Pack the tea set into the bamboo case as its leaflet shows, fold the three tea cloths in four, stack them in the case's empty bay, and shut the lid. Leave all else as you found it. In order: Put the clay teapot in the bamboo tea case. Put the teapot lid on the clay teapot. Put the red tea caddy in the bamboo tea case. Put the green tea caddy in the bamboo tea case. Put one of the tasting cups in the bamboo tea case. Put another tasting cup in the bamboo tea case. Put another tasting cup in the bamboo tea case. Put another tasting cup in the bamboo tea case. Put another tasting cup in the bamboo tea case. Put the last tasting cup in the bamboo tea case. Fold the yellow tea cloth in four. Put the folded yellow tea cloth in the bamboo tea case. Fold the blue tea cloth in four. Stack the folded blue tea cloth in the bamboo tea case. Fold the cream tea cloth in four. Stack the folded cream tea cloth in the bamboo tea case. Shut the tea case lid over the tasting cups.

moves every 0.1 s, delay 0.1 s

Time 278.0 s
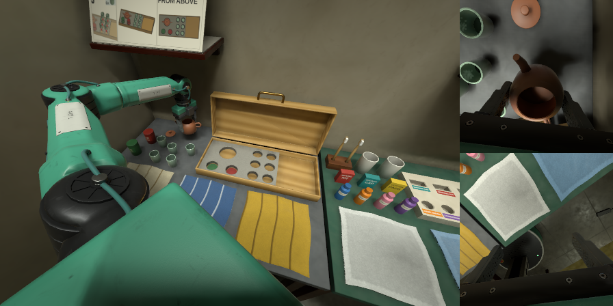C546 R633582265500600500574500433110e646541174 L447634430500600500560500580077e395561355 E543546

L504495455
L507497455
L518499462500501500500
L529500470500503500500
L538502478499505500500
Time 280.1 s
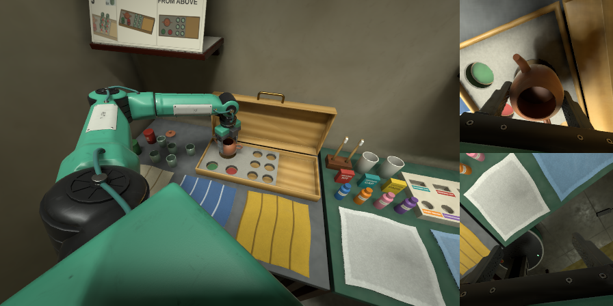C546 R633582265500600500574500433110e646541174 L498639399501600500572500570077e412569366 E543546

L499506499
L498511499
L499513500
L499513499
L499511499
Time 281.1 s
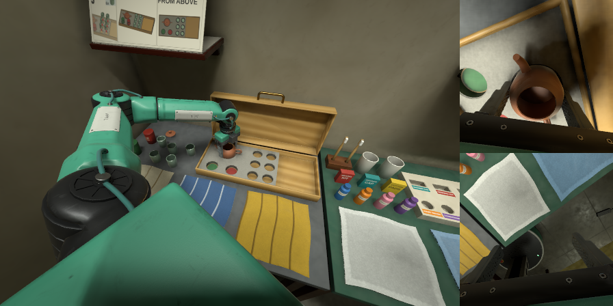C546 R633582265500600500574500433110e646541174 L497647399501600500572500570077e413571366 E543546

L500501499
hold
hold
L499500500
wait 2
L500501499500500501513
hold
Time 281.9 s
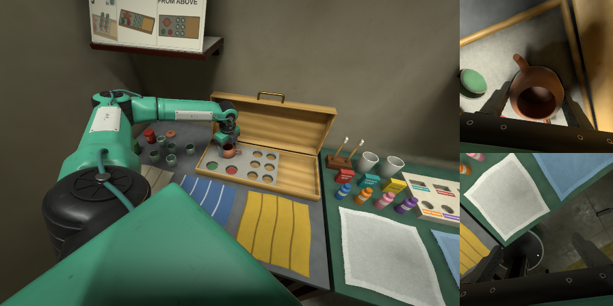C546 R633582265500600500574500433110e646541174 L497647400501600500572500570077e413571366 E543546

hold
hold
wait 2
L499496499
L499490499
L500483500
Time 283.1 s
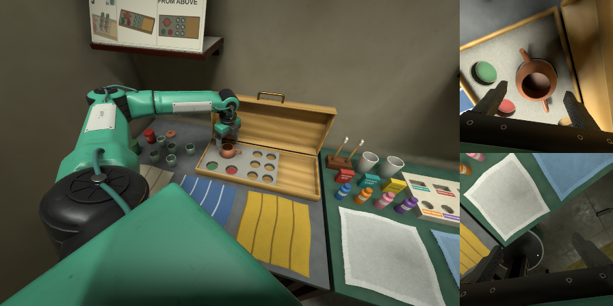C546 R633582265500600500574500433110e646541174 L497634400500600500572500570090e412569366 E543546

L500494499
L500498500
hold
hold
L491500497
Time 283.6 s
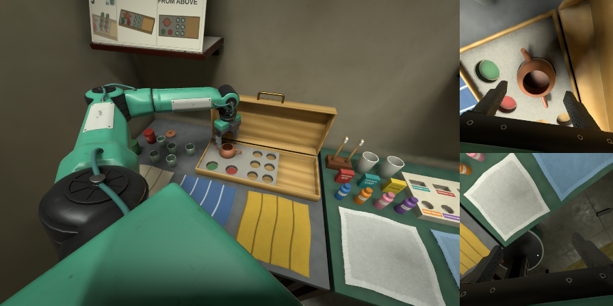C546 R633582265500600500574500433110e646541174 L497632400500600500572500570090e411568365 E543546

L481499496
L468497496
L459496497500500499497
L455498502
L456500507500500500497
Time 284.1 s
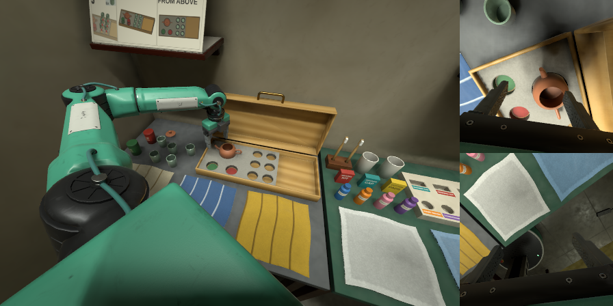C546 R633582265500600500574500433110e646541174 L483631399501600500572500569087e402564360 E543546

L457502511
L457502513500500500497
L456502514
L456502515500499500497
L458503516
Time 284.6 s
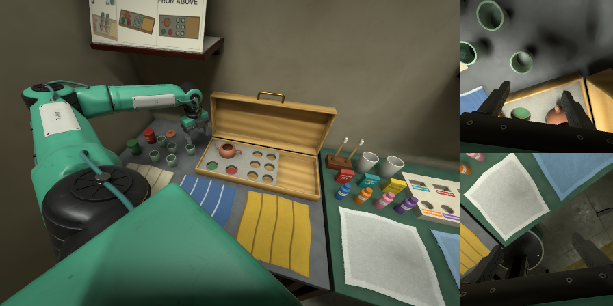C546 R633582265500600500574500433110e646541174 L461631405501600500572500569078e389559350 E543546

L460504519500500501497
L463507523
L465509527500500500497
L467510529
L468510530501500500497
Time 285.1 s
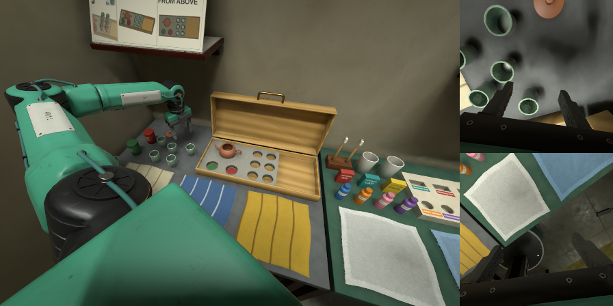C546 R633582265500600500574500433110e646541174 L443634415500600499572500570073e385556346 E543546

L469511531
L468511531501500500497
L468510530
L469510529500500501497
L474508524
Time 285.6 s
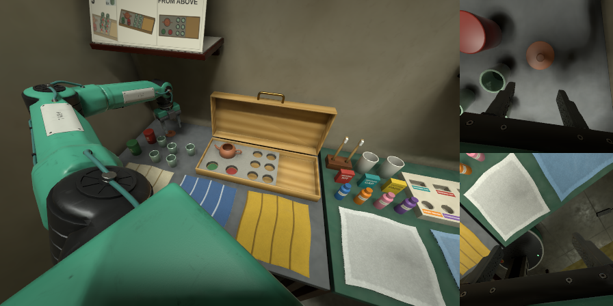C546 R633582265500600500574500433110e646541174 L426639431501600500572500570067e389559350 E543546

L482506517501500500497
L491503508501500500500
L496501502501500500497
hold
L500500499500500500497
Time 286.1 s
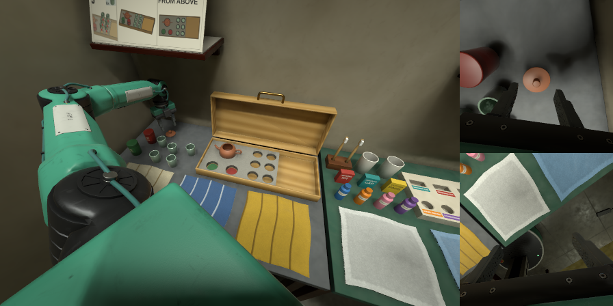C546 R633582265500600500574500433110e646541174 L418642439500600500572500570057e392562353 E543546

hold
L500500499500500500497
hold
L500500499500500500497
hold
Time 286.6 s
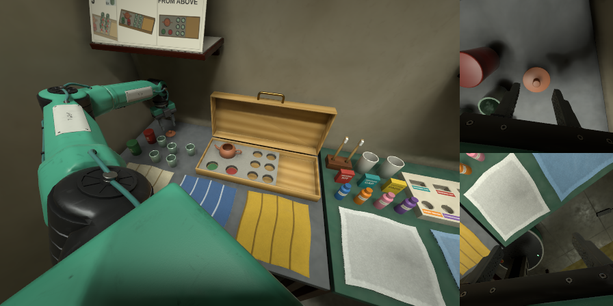C546 R633582265500600500574500433110e646541174 L418642439500600500572500570048e392562353 E543546

L500500499500500500497
hold
L500500499500500500497
L500504499
L500509499501500500497
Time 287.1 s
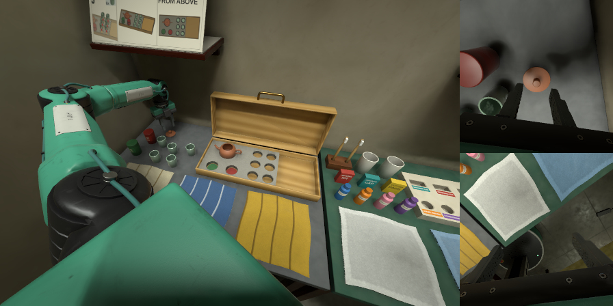C546 R633582265500600500574500433110e646541174 L418642439500600499572500570042e392562353 E543546

L499515499
L499518499500500500497
L500517499
L500513499500500500497
L499507499
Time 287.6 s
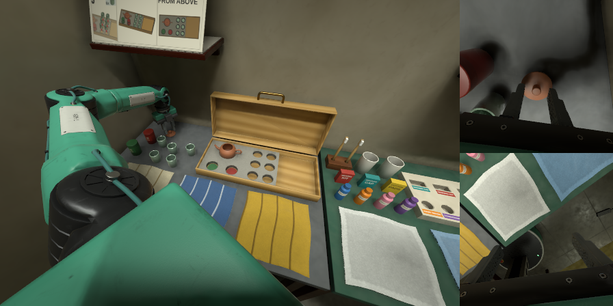C546 R633582265500600500574500433110e646541174 L418649439500600500572500570036e394564354 E543546

L500502499500500500497
hold
hold
hold
hold
L499500499500500500497
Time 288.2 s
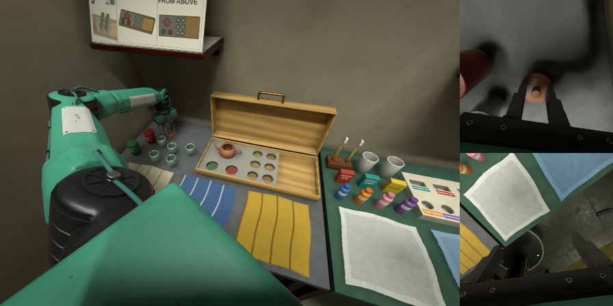C546 R633582265500600500574500433110e646541174 L418650439500600500572500570030e394565355 E543546

hold
L500500500500500500497
hold
L500500499501500500497
hold
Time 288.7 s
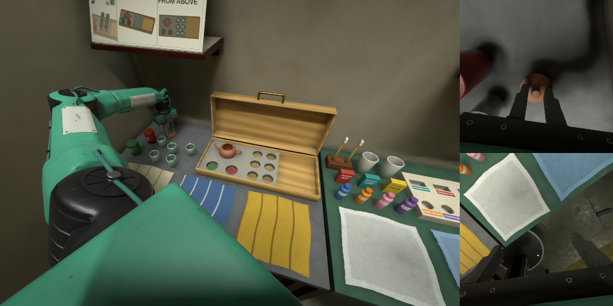C546 R633582265500600500574500433110e646541174 L418650439500600499572500570024e395565355 E543546

L499500499500500500497
hold
L500500499500500500497
hold
L500500499500500500497
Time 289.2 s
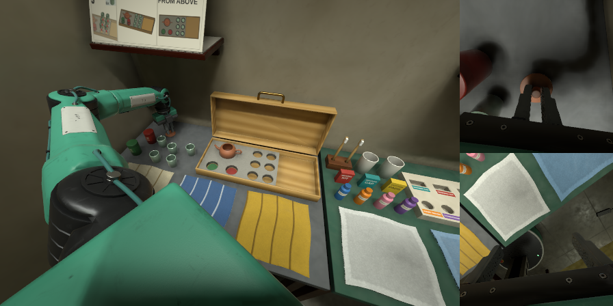C546 R633582265500600500574500433110e646541174 L418650439500600500572500570015e394565355 E543546

hold
L500501499500500500497
hold
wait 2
L500494499
L500486498
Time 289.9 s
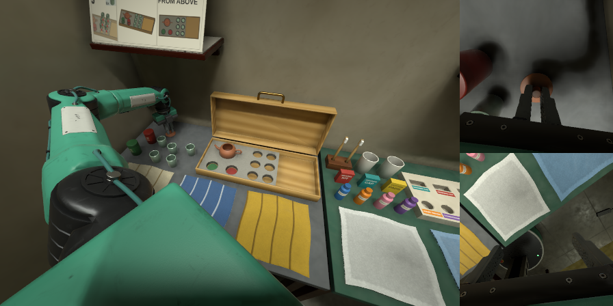C546 R633582265500600500574500433110e646541174 L418650439500600500572500570014e394565355 E543546

L501476497
L501469496
L504468494
L507471492
L516480484
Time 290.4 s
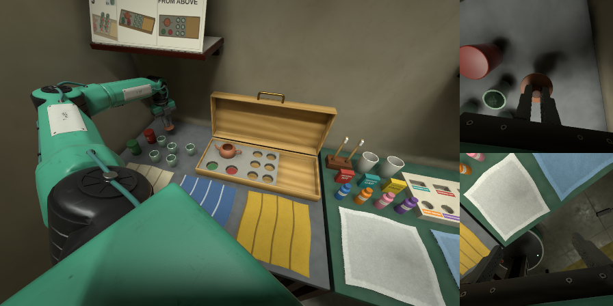C546 R633582265500600500574500433110e646541174 L419637437500600500572500570014e391561352 E543546

L525488476
L531495470
L533497469
L534498468
L534498468
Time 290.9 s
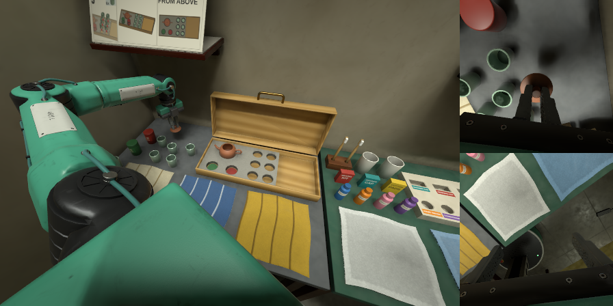C546 R633582265500600500574500433110e646541174 L433632425500600500572500570014e386557348 E543546

L534497468
L535497469
L537498472
L539498476
L541497481
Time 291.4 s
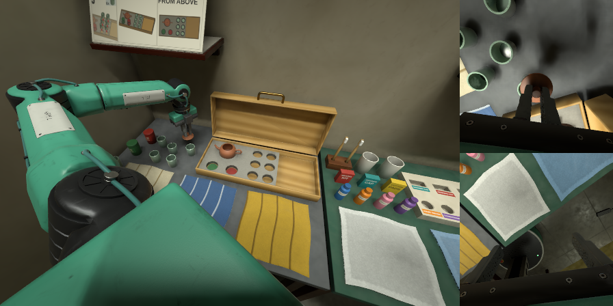C546 R633582265500600500574500433110e646541174 L452630410500600500572500570014e385556347 E543546

L542497483
L543497483
L543497484
L542497485e521510517
L539499487e523508517
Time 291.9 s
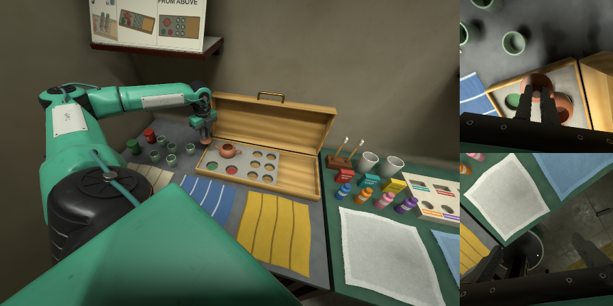C546 R633582265500600500574500433110e646541174 L472629402500600500572500570014e393562354 E543546

L536501491
L532504496
L529505500
L527506501
L521505501
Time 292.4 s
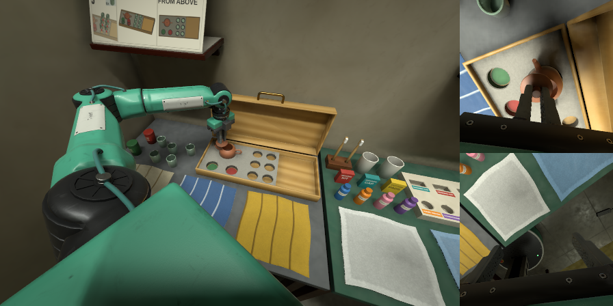C546 R633582265500600500574500433110e646541174 L492630399500600500572500570014e405567362 E543546

L515503501
L507502500
L503501499
hold
hold
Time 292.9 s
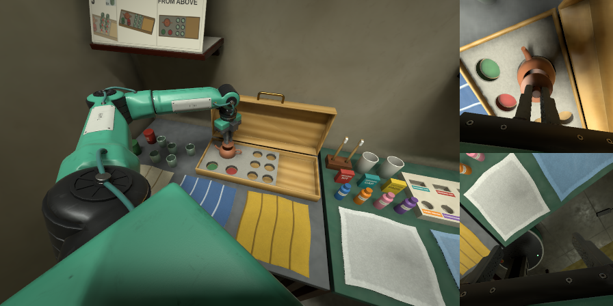C546 R633582265500600500574500433110e646541174 L498631399500600500572500570014e411570365 E543546

L499502500
L499505500
L499509500
L499510499
L499509499
L499507499
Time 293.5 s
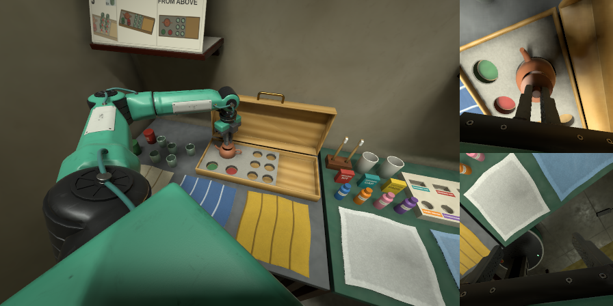C546 R633582265500600500574500433110e646541174 L497633400500600500572500570014e411571365 E543546

L500506499
L500504499
hold
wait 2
L499501499
hold
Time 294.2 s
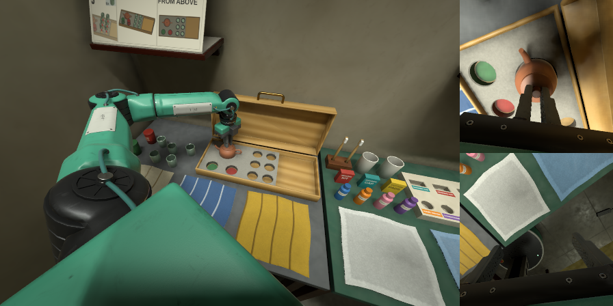C546 R633582265500600500574500433110e646541174 L497636400500600500572500570014e412571365 E543546

hold
hold
L500501499500500500521
hold
hold
L499500500
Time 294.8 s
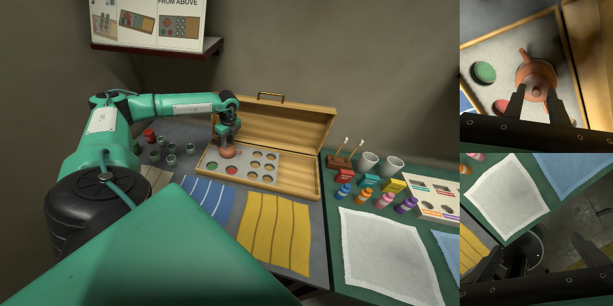C546 R633582265500600500574500433110e646541174 L497637399500600500572500570035e412572365 E543546

hold
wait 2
L500496499500500500504
L500491499500500500512
L500485499
L499481499501500500504
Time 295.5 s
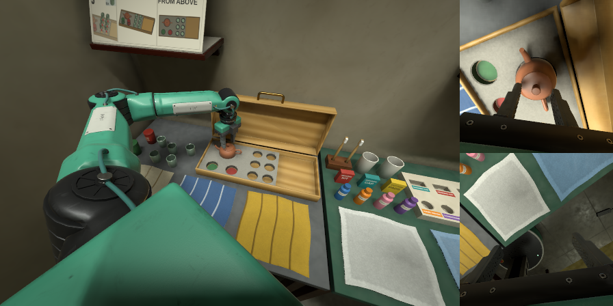C546 R633582265500600500574500433110e646541174 L497634400500600499572500570047e412571365 E543546

L499483499
L499488499500500500500
hold
L500498500
hold
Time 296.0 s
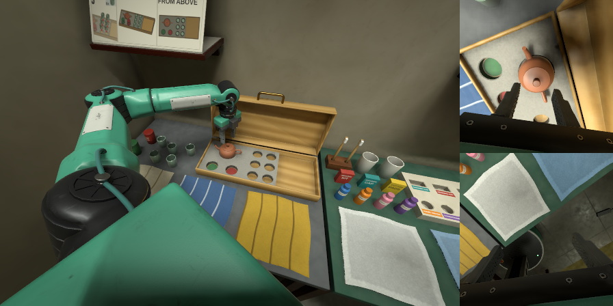C546 R633582265500600500574500433110e646541174 L497628400500600500572500570051e411569365 E543546

hold
L491500499500500500504
L480500499500500500514
L467499499
L458499499500500500505
L454499501500499500500
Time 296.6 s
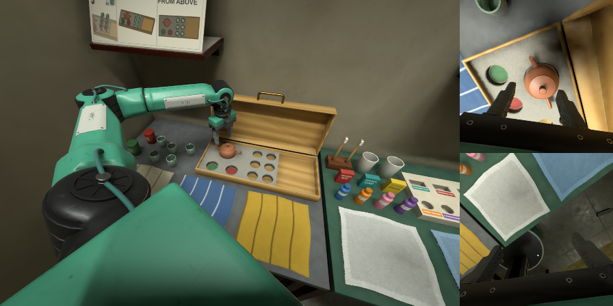C546 R633582265500600500574500433110e646541174 L490627399500600500572500570065e405567362 E543546

L454500504500498500500
L455501508500497500500
L455503512500496500500
L456503514500496500500
L456503514500495500500
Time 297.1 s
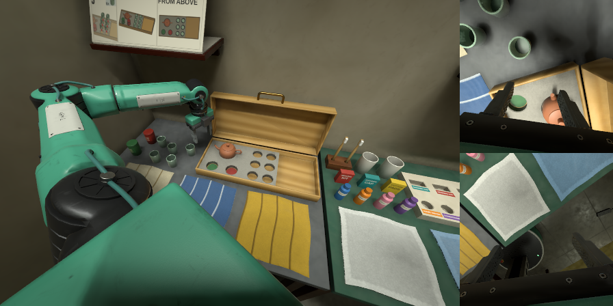C546 R633582265500600500574500433110e646541174 L469627402500600500570500572070e390560351 E543546

L456503513500495500500
L456503513500495500500
L456503513500496501500
L456503514500496501500
L456503514500495500500e490495489
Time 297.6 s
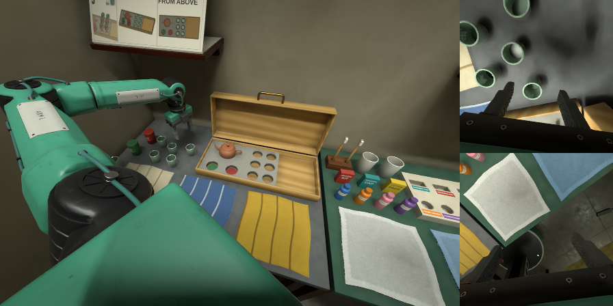C546 R633582265500600500574500433110e646541174 L446629409500600500563500578070e382554344 E543546

L455503514501495500500
L456503514501495500500
L456503513500496500500
L456503514500496500500
L455503514500495501500
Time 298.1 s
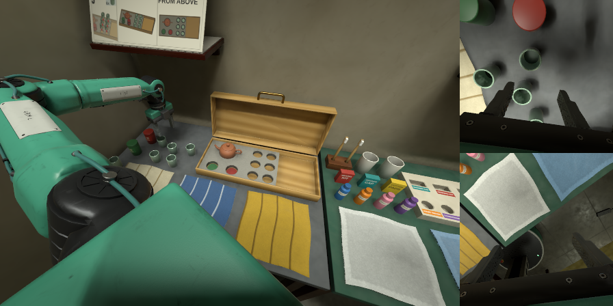C546 R633582265500600500574500433110e646541174 L421630418500600500556500583070e379551339 E543546

L456503514500495501500
L458503513501496500500
L465503510501497500500
L475502507500497500500
L487501504
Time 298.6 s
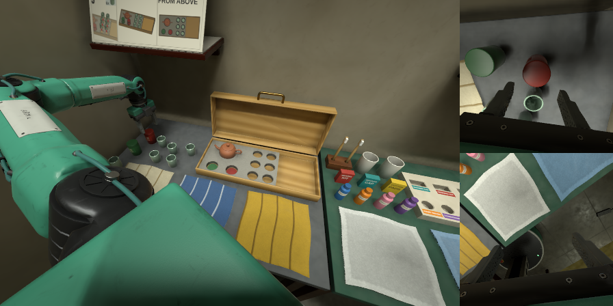C546 R633582265500600500574500433110e646541174 L399631425500600500550500587070e378550338 E543546

hold
L500500499501500501500
hold
hold
L500504499
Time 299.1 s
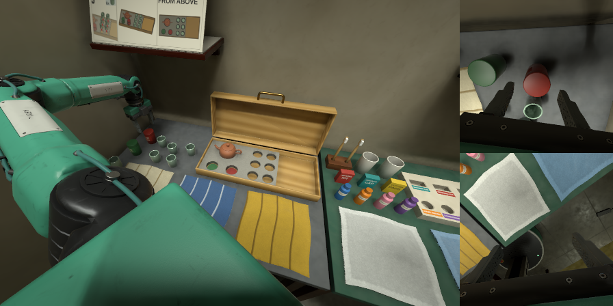C546 R633582265500600500574500433110e646541174 L396632426500600500548500588070e378550338 E543546

L500509499
L500516499
L500521499500500500497
L500524499
L499523499
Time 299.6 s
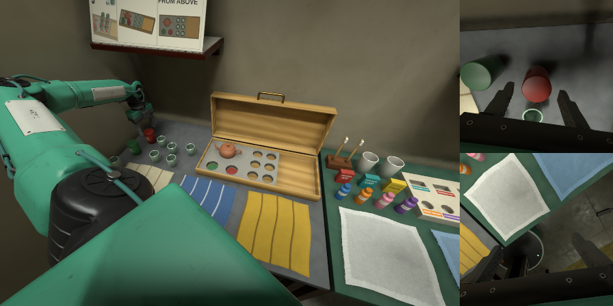C546 R633582265500600500574500433110e646541174 L396637426500600500548500588067e379551340 E543546

L500519499
L500513499
hold
L499502499
hold
